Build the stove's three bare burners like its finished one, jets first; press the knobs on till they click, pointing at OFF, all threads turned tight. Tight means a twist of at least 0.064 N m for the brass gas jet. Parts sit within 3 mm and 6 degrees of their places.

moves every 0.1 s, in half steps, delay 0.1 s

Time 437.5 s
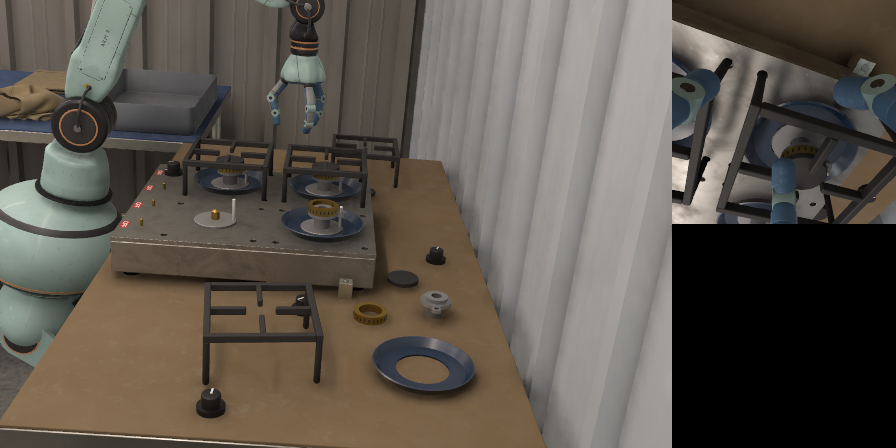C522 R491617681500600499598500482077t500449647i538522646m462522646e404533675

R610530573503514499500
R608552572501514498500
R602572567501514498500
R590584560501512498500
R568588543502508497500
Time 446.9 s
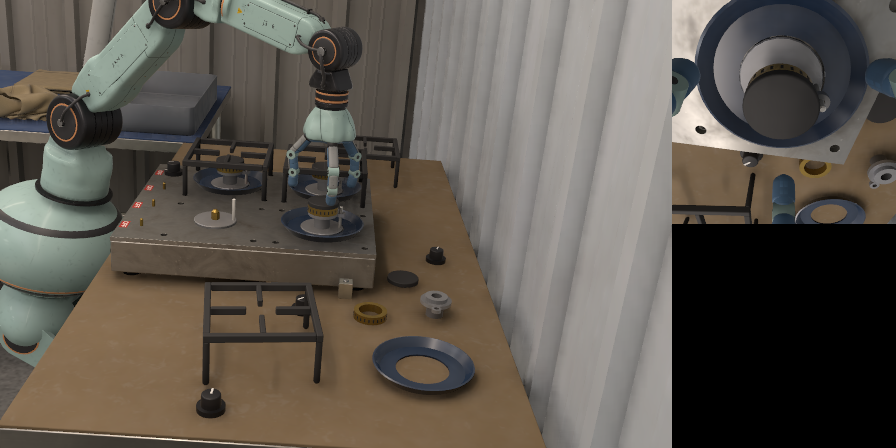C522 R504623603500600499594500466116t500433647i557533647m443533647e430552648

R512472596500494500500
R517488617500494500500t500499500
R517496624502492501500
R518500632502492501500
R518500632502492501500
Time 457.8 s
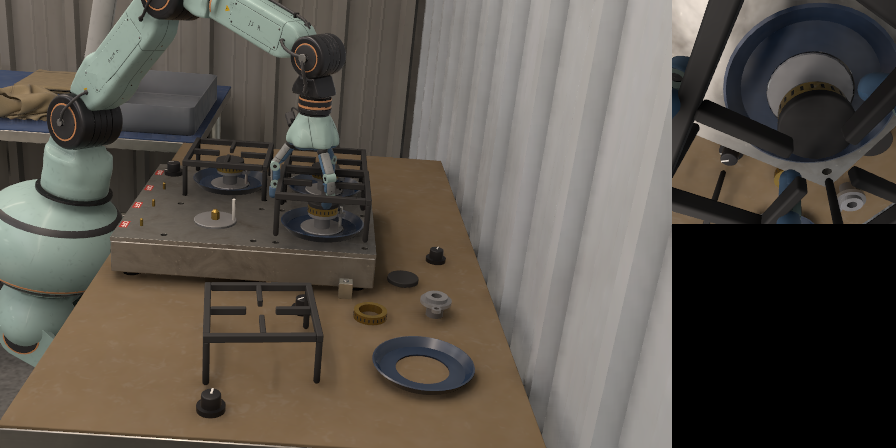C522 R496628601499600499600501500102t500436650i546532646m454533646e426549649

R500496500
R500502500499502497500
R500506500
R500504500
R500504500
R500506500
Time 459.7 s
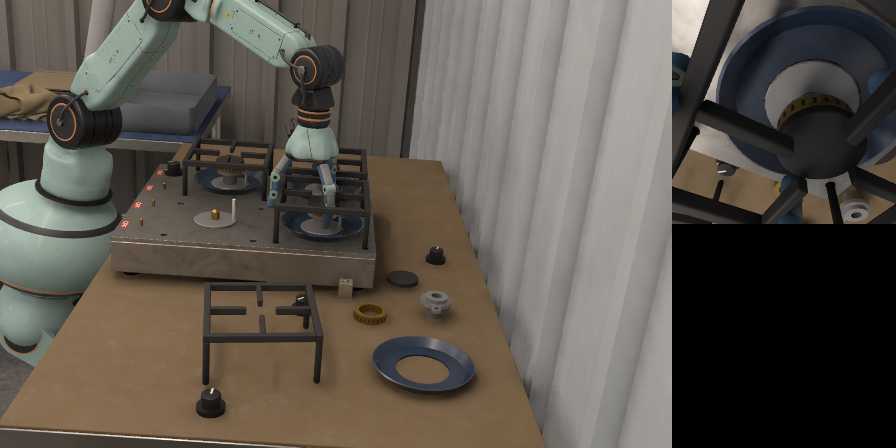C522 R496633601500600499600500499118t500431651i554538646m447538646e426549648

Rt500501502i511503498m489503498
Rt500494499i499497502m500497502
Rt500485495i495494502m503495502
Rt500478490i496496502
R500506500t500480490i497497501
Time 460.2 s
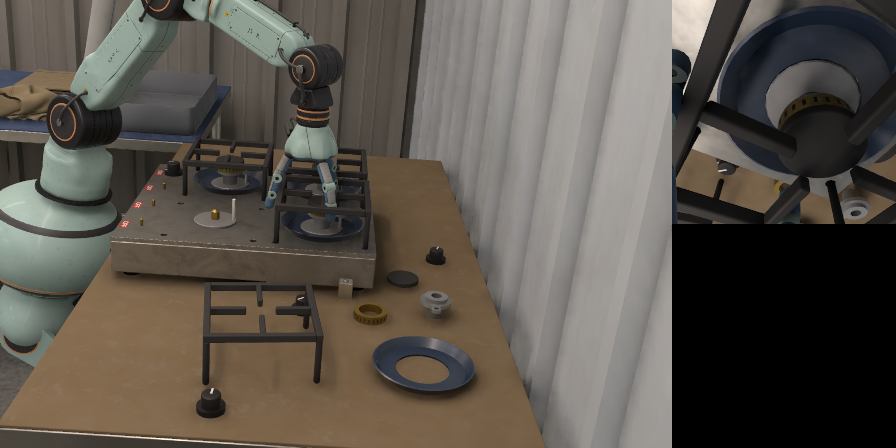C522 R496633601501600499600499499134t500426651i563541645m437541645e426549649

Rt500496499i498498501
R500498500t500507504i498497501m501498501
Rt500510505m501497501
Ri498497501
R504496500i499497501m501497501
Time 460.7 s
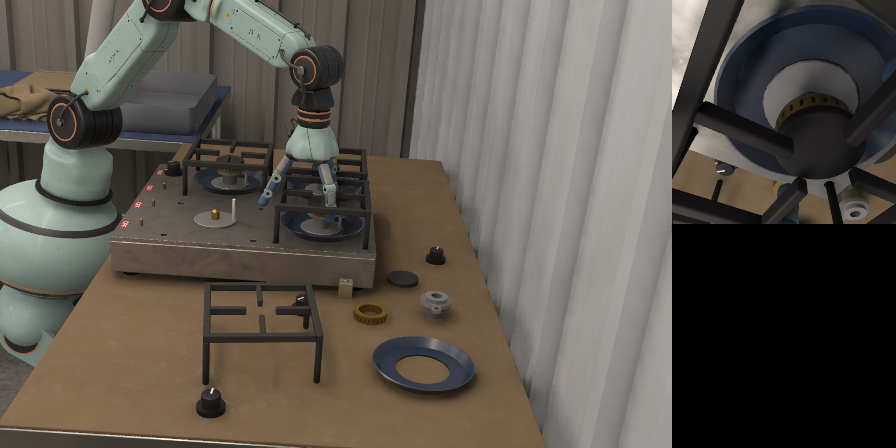C522 R497633601500600499600499499137t500415647i560539647m439539646e426549649

R513494501i499497501
R515484502i497497501m501498501
R509472500t500498499
R503460499500500500500t500499499m501499501
R500470500
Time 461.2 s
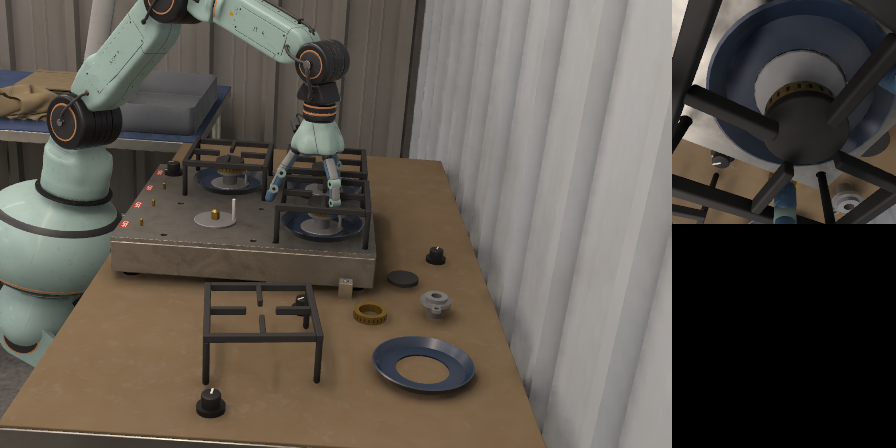C522 R499630601500600499600500499130t500418648i557535648m440536647e427550648

Rt500498498
hold
R500500500t500498499
R500488500t500498499
R500470500
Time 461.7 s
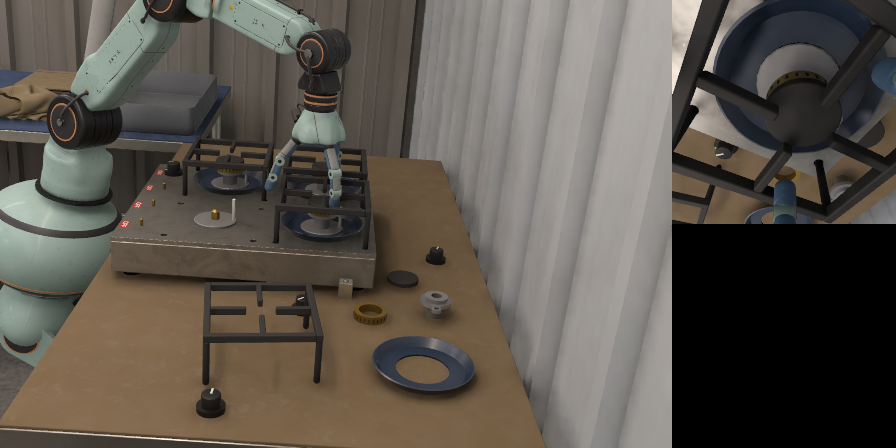C522 R499626601500600499600500499130t500416646i557534648m441535648e427550648

R498474499
hold
R500498500
hold
Rt500504501i508504499m492503499
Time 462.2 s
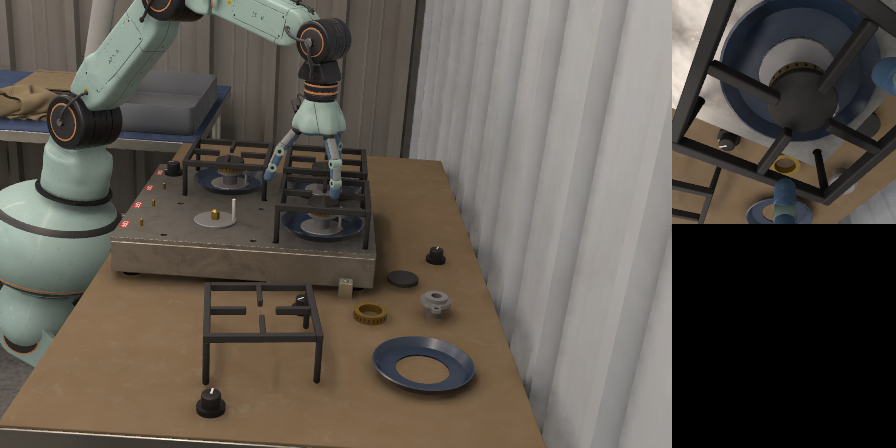C522 R499621601500600499600500499131t500414645i557534648m441535648e426549649

R500500500t500495496i522511493m481510493
R502496501t500486491i527514488m476513488
R503488504t500486491
R502480508
R506478515
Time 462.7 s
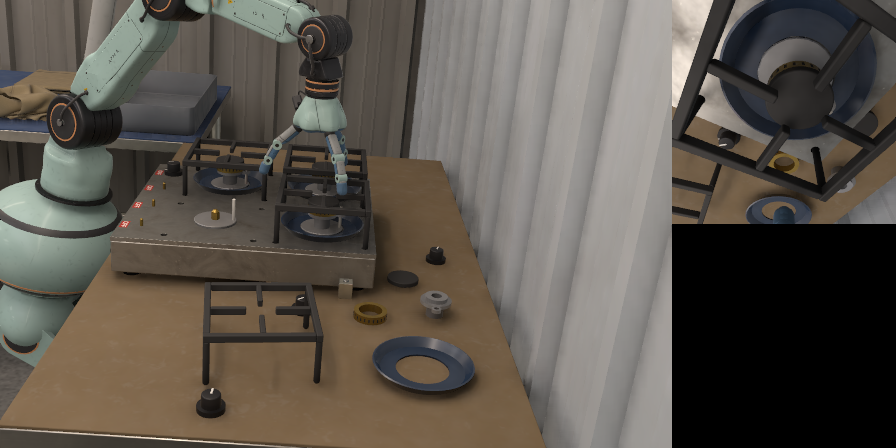C522 R499620601500600499600500499142t500403637i583548638m417548638e426549649

R508480523
R512488532
R516494541
R519498547
R519500552502500501500
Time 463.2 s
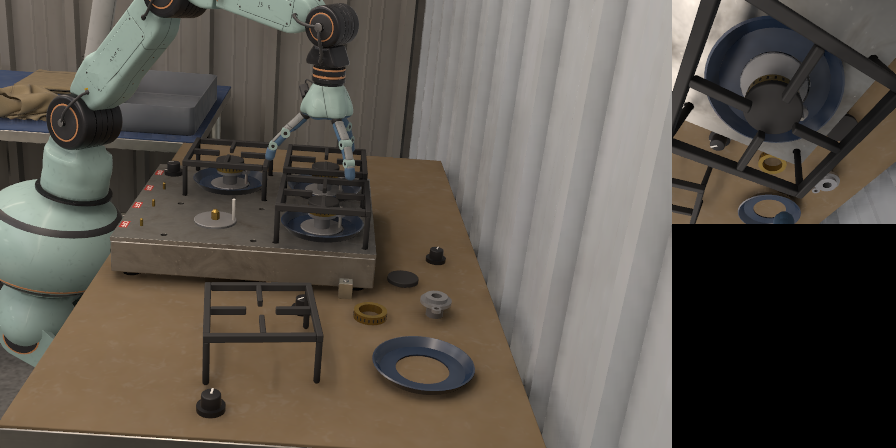C522 R503616610500600499600500499142t500401636i585549636m415549636e426548652

R519500552
R518500549
R517500544
R513500537
R509502528
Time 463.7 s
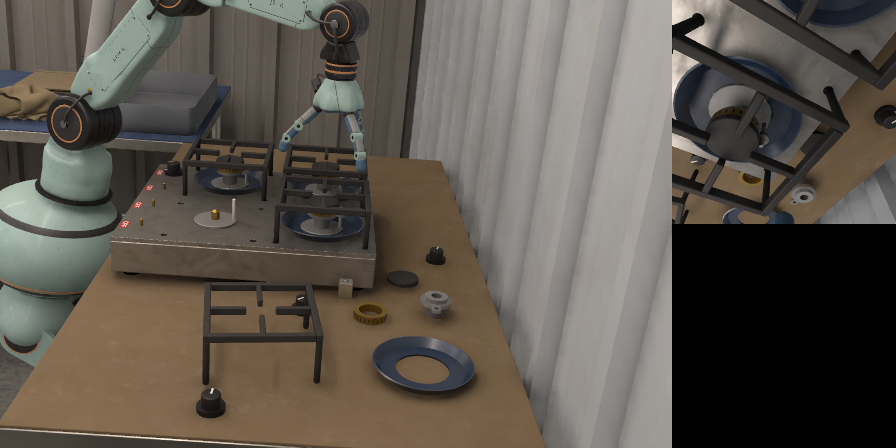C522 R507616622500600499600500499142t500401636i585549636m415549636e428548657

R507504520
R506506510
R503506504
hold
hold
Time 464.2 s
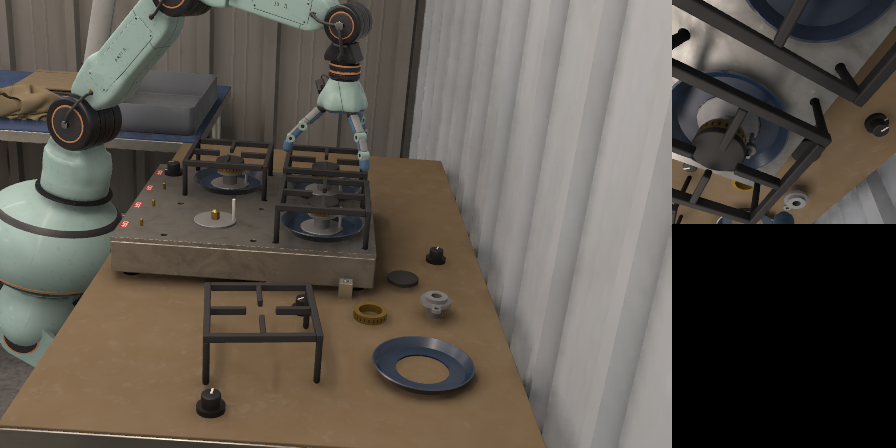C522 R509617627500600500600500499142t500401636i585549636m415549636e428548658

hold
B500499500
B500497500
R500500500 B501493500
B501490500
B501487500
B502484500
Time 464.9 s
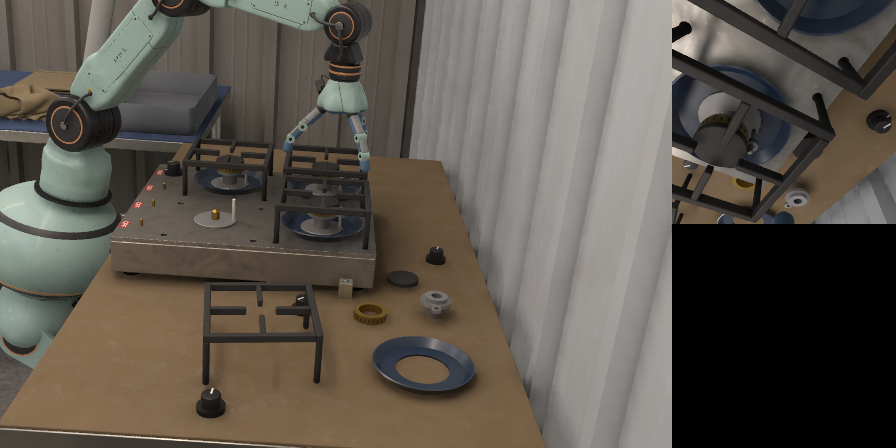C522 R509617625500600500600500499142t500401636i585549636m415549636e428548656

B502481500
B502479500
B503476500
B503473500
B503471500
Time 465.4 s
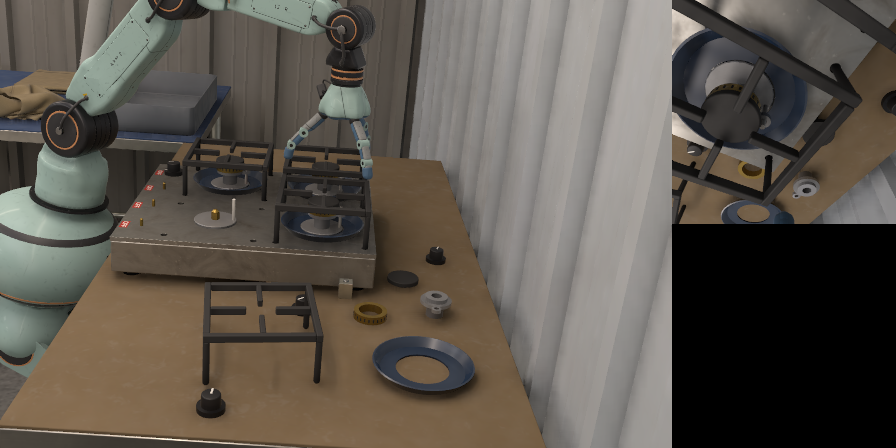C522 R510617615500600500600500499142t500401636i585549636m415549636e429548645

B503470500
B503467500
B504466500
B504464500
B504464500
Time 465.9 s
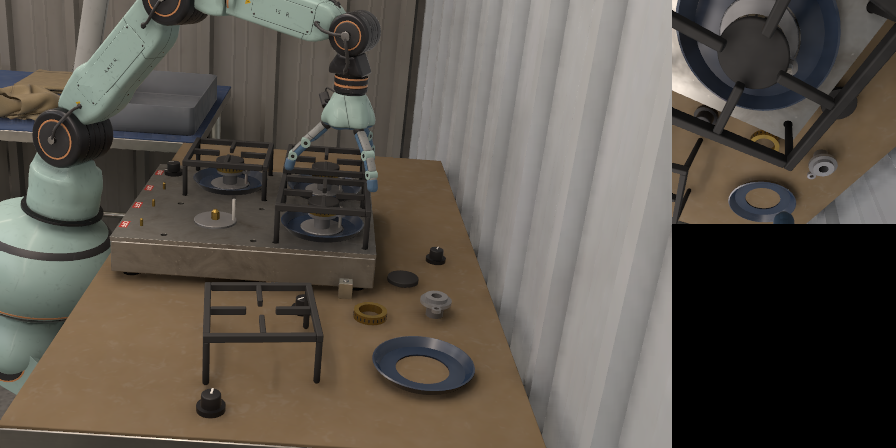C522 R512617598500600500600500499142t500401636i585549636m415549636e431548627

B504463500
B504462500
B504461500
B504461499
B504461499
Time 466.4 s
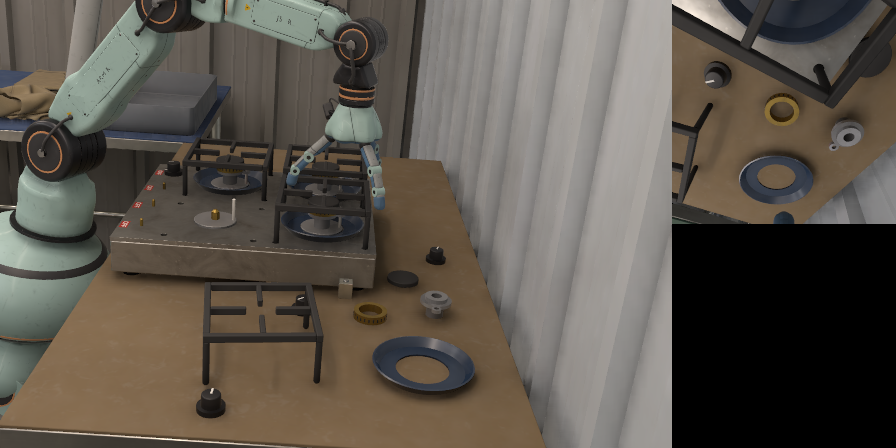C522 R514617575500600500600500499142t500401636i585549636m415549636e433548607

B504461500
B504462500
B504464500
B504465500
B503466500
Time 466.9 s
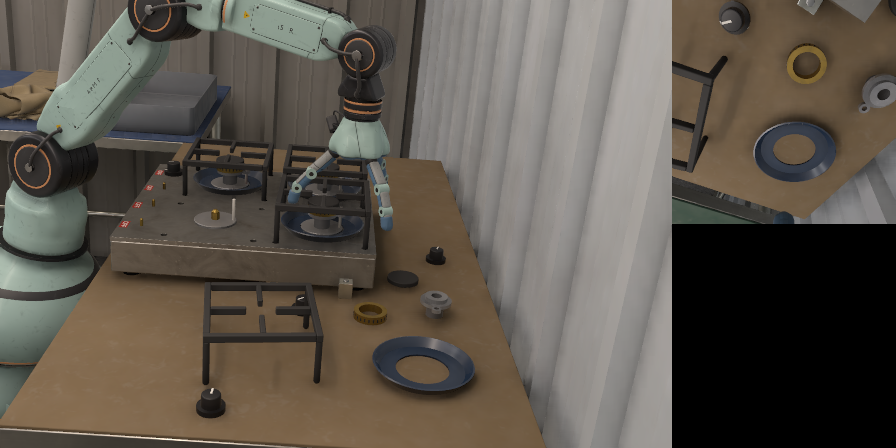C522 R516617554500600500600500499142t500401636i585549636m415549636e435548585

B503467500
B503469500
B503472500
B503474500
B503476500
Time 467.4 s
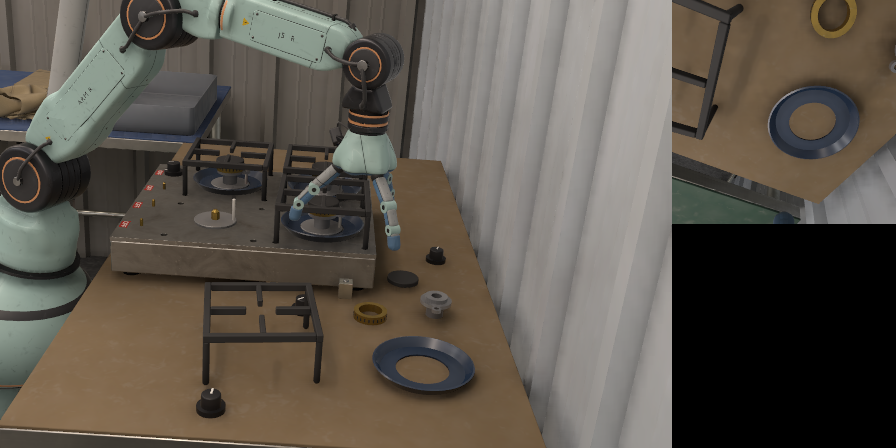C522 R518617536500600500600500499142t500401636i585549636m415549636e437548568

B502478500
B502481500
B502484500
B501487500
B501490500
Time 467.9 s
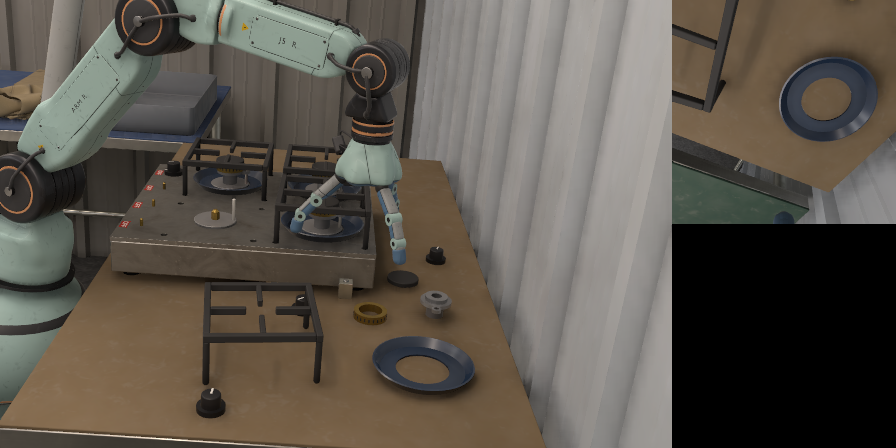C522 R519617525500600500600500499142t500401636i585549636m415549636e438548556

B501493500
hold
hold
hold
hold
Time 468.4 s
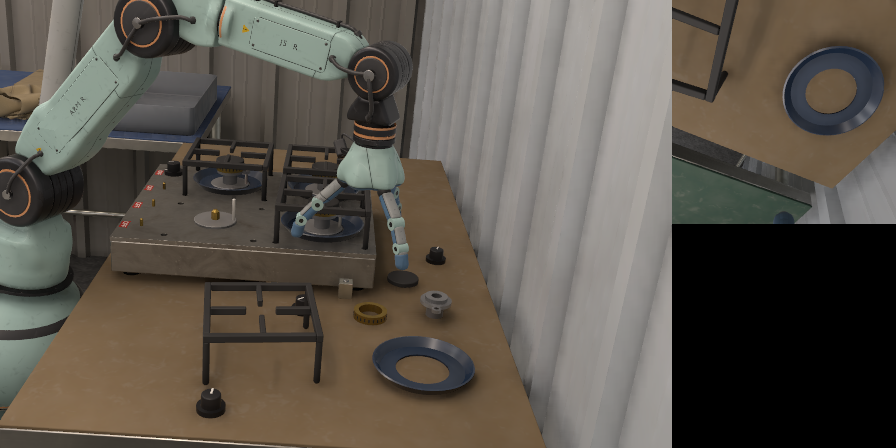C522 R519617522500600500600500499142t500401636i585549636m415549636e439548553

hold
hold
hold
R508502498
R523508492
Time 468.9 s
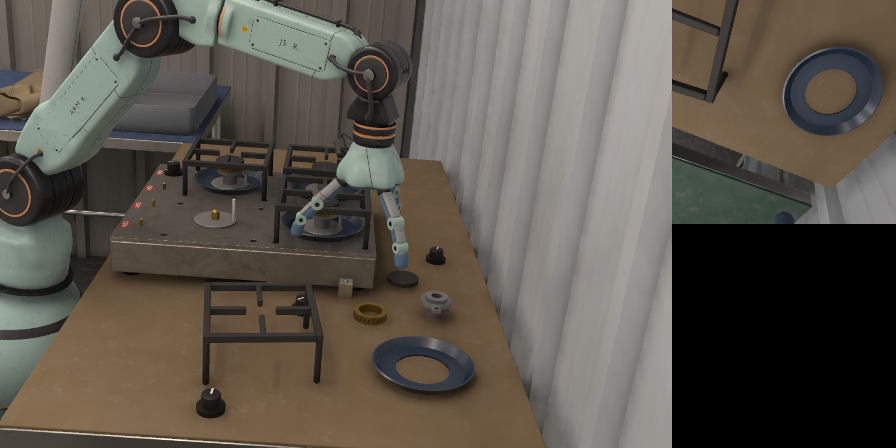C522 R520617522500600500600500499142t500401636i585549636m415549636e438548553

R552532485
R579560478
R588580474
R582588477
R554588485
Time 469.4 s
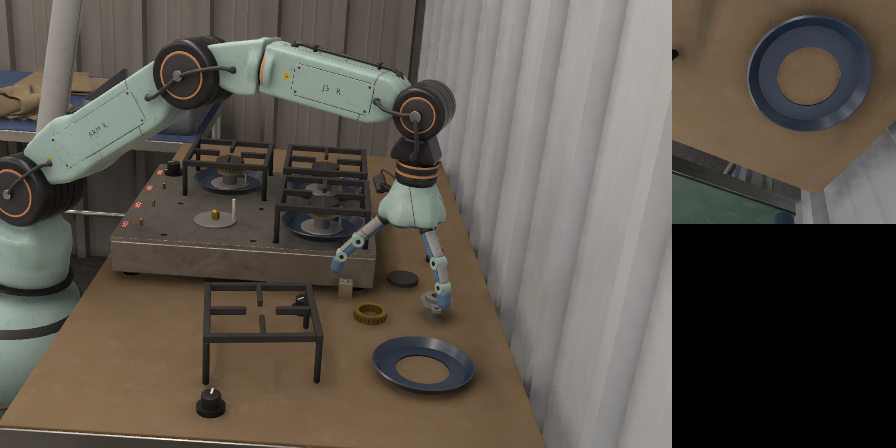C522 R537631516499600500600501499142t500401636i585549636m415549636e454564547

R525590491
R509582496
R503570499
R500546500
R500524500
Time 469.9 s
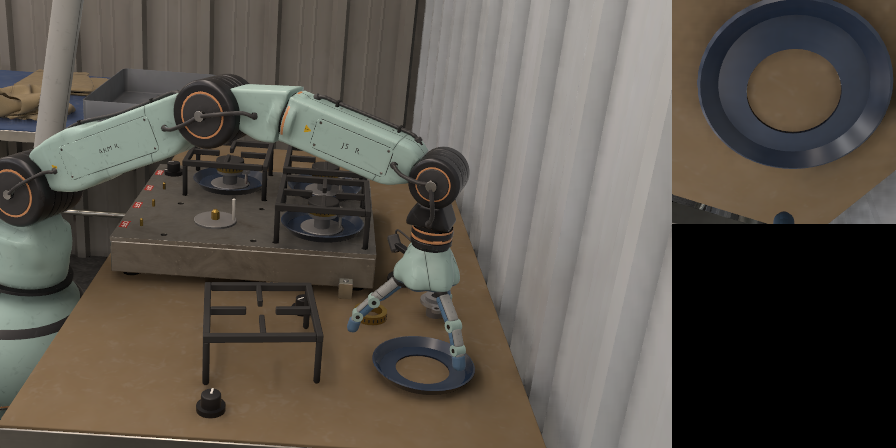C522 R542653515499600500600501499142t500401636i585549636m415549636e462578544

R500508500
hold
R500500500
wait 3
R504518497t500513509i489494508m510494508
R508534493
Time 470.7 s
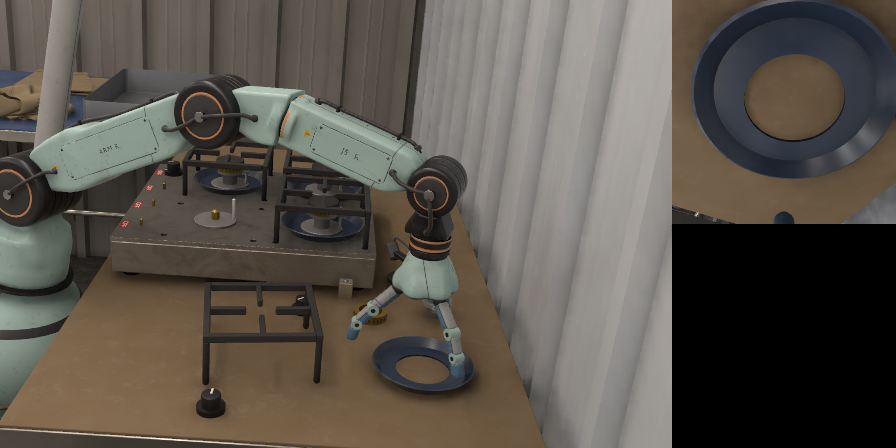C522 R542655515500600500600500499142t500401636i585549636m415549636e462578544

R507540495t500513508i490494508m511494508
R501534498t500510504i491495505m511494505
R500526500t500508502i490494503m511494503
R500518500t500506501i500500499m501500500
R497512501t500501500i492496504m505497503
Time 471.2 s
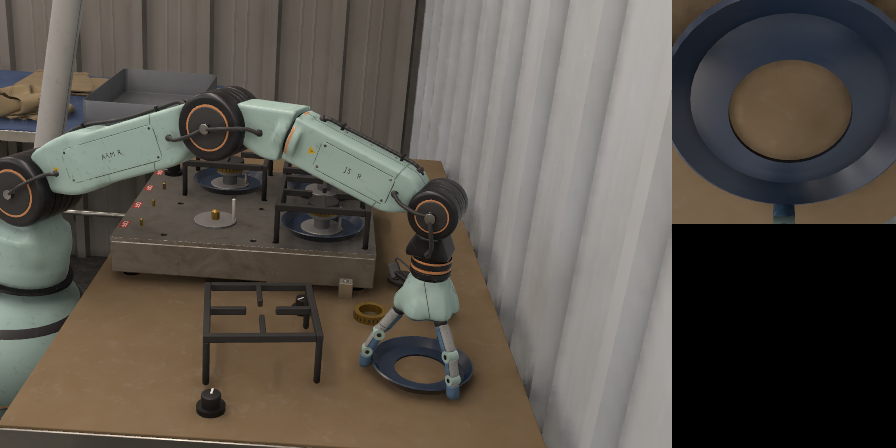C522 R544663514500600500600500499142t500419646i575543644m426542644e464582543

Rt500514504i473485509m525486508
Rt500527505i453473507m545473507
Rt500533505i448470505m551471505
Rt500534505
Ri450471505
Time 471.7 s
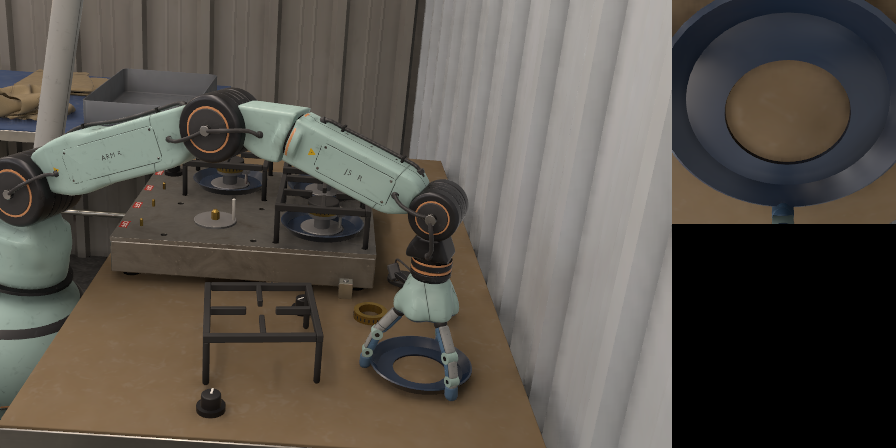C522 R544663514499600500600501499142t500420646i572542645m427541645e464583543

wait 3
R500500500
R499482502
R487446511
R472412526
R448396549
R428394567t500535505i451471505m549472505
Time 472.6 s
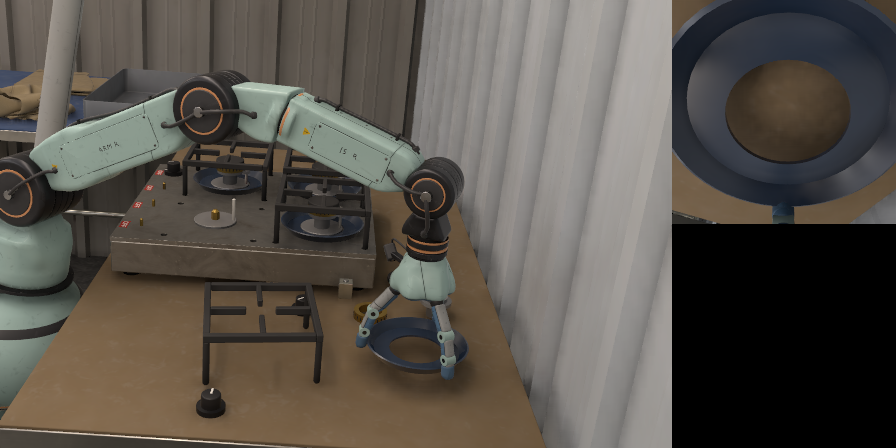C522 R541653516500600500600500499142t500420646i572541645m428541645e460574546

R413392582
R405394587
R404402589
R403414590
R403444590
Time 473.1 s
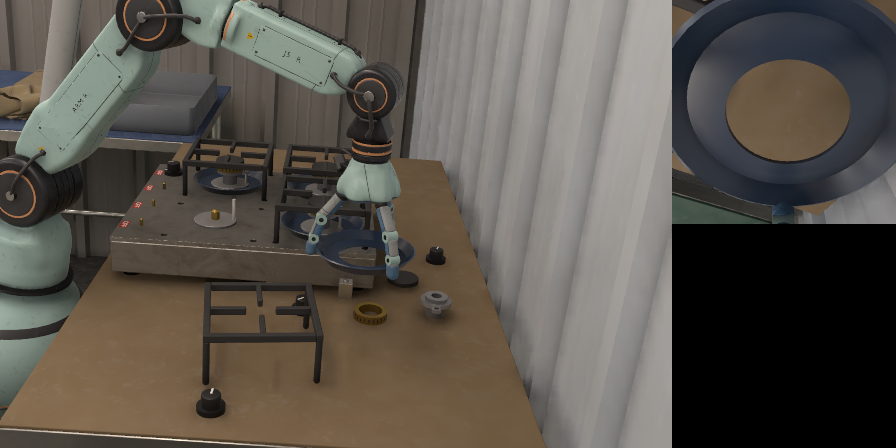C522 R518625538501600499600499499142t500420646i572541645m428541645e435544560

R404476589
R405492587
R405496587
R403498590501498503500
R403498590i452471505m548472505
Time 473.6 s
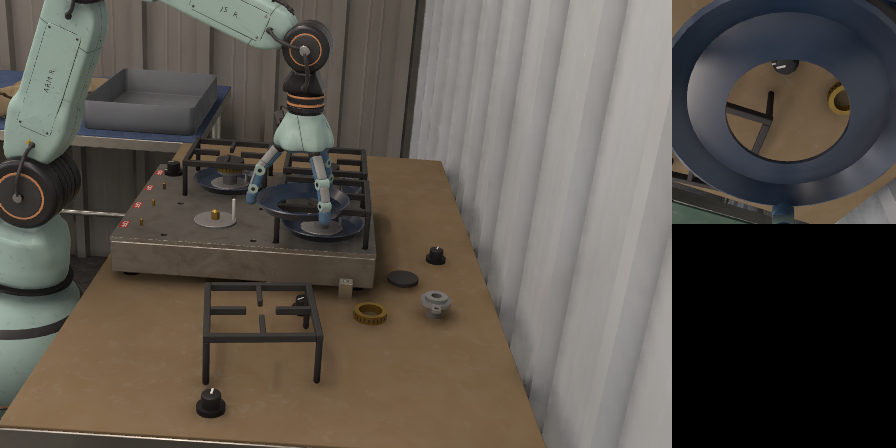C522 R492617563501600499600499499142t500420646i572541645m428541645e407531568

R406498590
R406500590
R406510590
R408522586
R422538573
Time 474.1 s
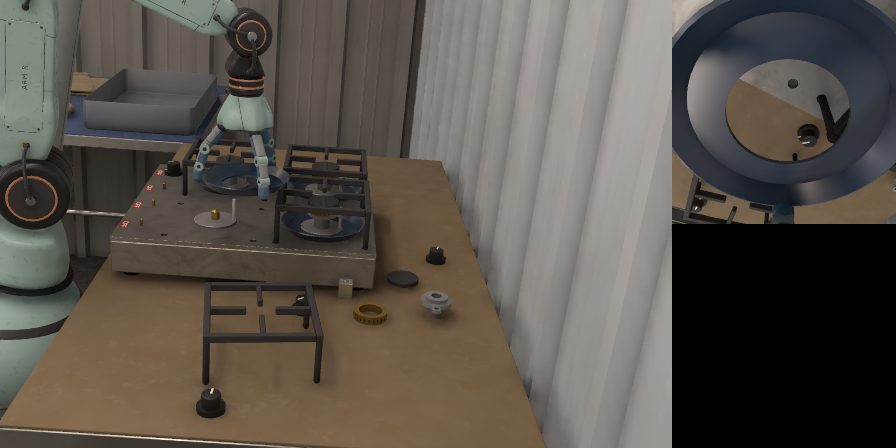C522 R466618588501600499600499499142t500419646i573541645m428541645e386528565

R438550557503500504500
R463540537
R483524518
Rt500536505i453470505m547472505
R499502502
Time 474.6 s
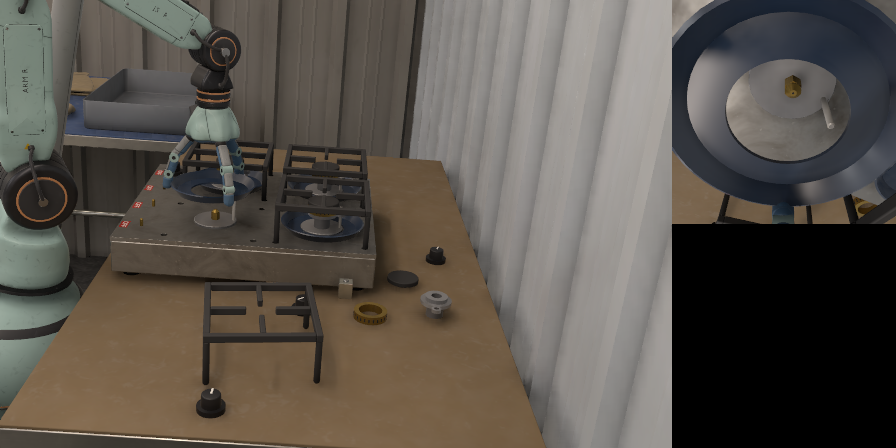C522 R452628601500600499600500499142t500419646i573541645m428541645e385528560

hold
hold
hold
hold
R507512499
R513528501m546471505
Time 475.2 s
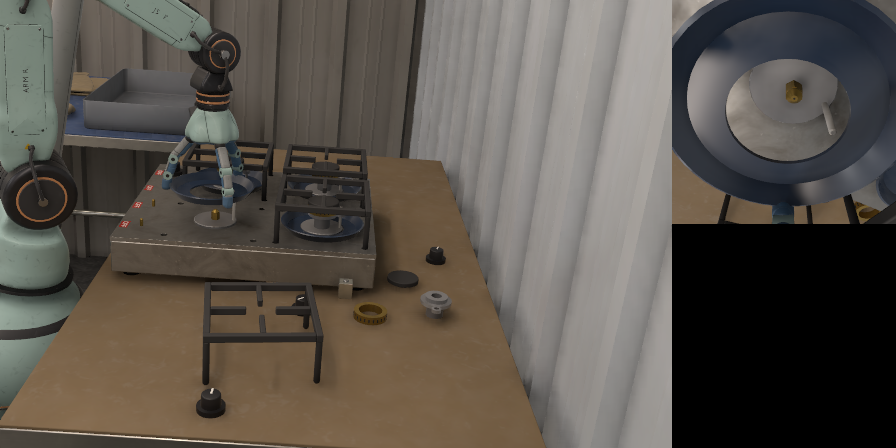C522 R452629601499600500600501500142t500419646i573541645m428541645e385528560

R509538500
R503542499
R500536500
R500526500500500500500
R500520500
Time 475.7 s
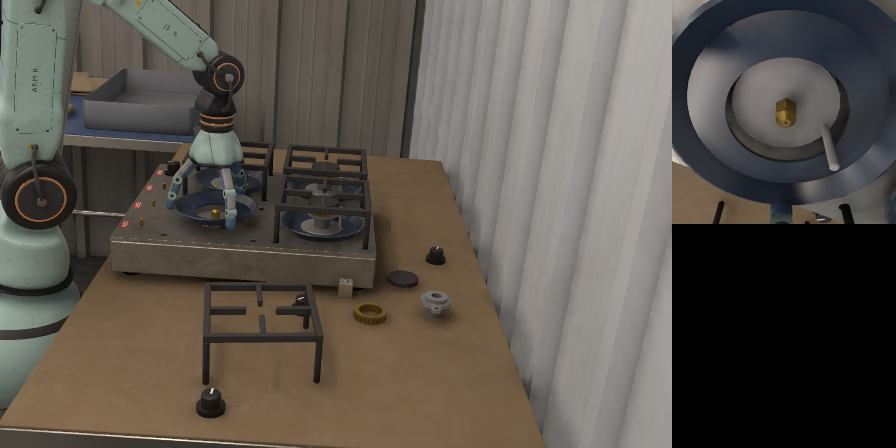C522 R453639601499600500600501499142t500419646i573541645m428539645e391528564

R500516500
R500512500m546474505
R500510500
hold
Rt500537505i454469505
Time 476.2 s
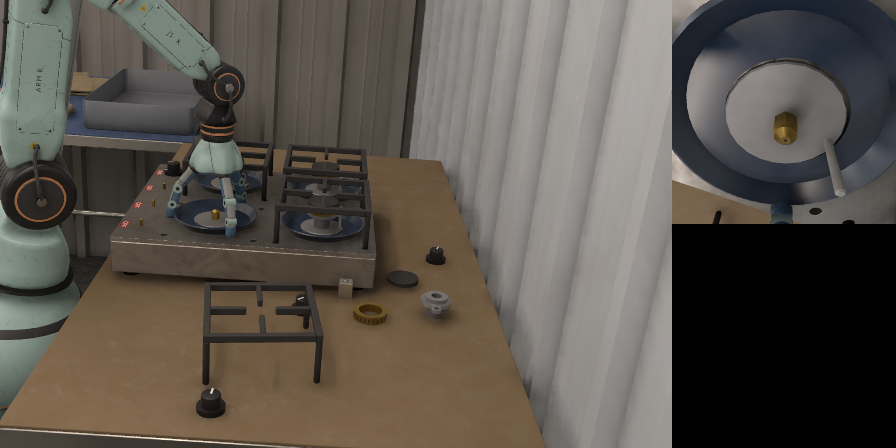C522 R453643601499600500600501499142t500419646i573541645m428539645e394528566

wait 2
R500500500500500500500
hold
R500500500
Ri454468505m545475505
R500500500500500500500
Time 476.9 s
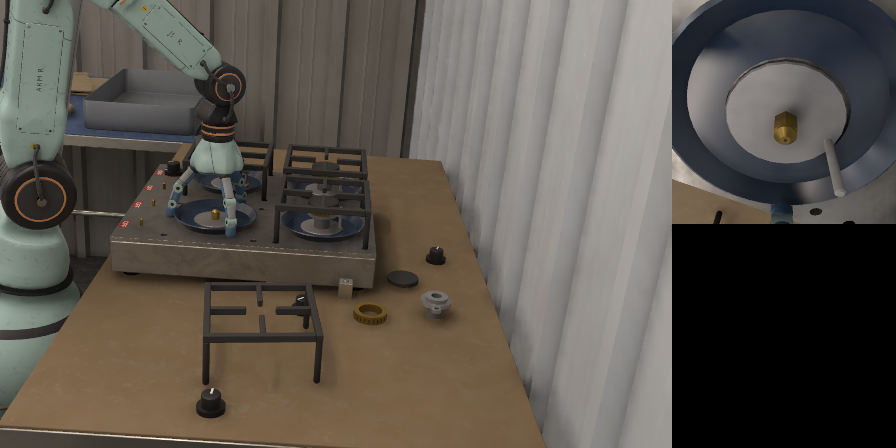C522 R453643601498600500600502499142t500419646i573541645m428539645e394528566

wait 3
Rt500526505i468478507m531482506
Rt500507502i491494504m509495503
Rt500499500i501501500m499501500
Rt500497500i502501500m497502500
Rt500495499i503502499m496502499
Rt500488493i508506493m491506493
Rt500491494i507505494m494505495
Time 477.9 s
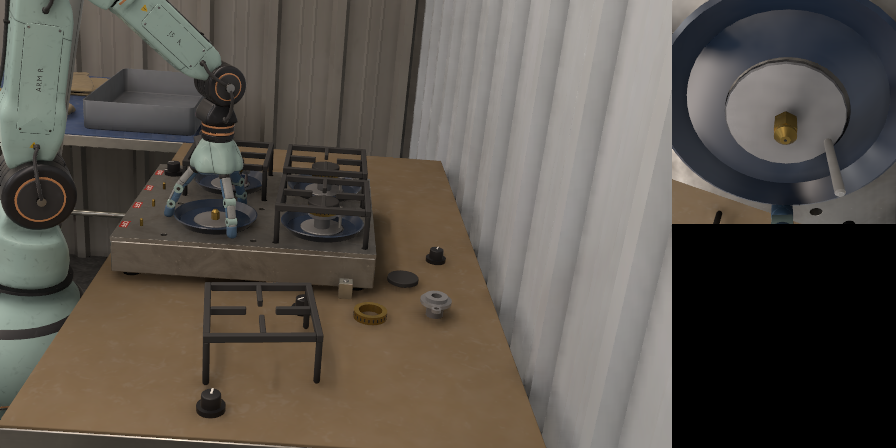C522 R453643601498600500600502499142t500414645i577543644m424542644e394528566

Rt500496496i503503497m497503496
Rm500501499
Rt500501500i498499501
R500498500
R500492500
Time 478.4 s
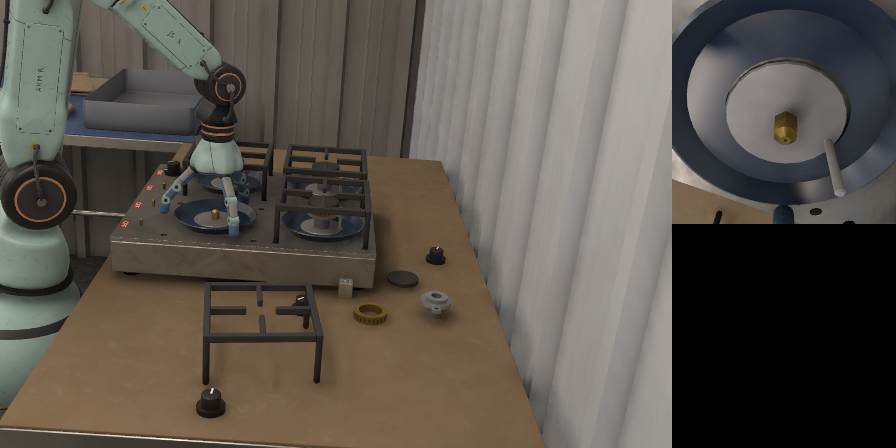C522 R453643601498600500600502499142t500407639i581547639m419546639e394528566

R498484499499500497500
R498474499
R500470500500500500500
R500480500
R500494500
